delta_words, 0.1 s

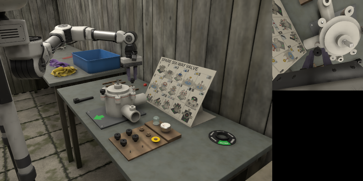R -34 359 1110, 0 100 0, -90 0 -43, 26. Base. Camera 1310, -1 37 93, 100 3 0

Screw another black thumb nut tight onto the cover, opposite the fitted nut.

R down 4 ccw 4 close 11 B500500500
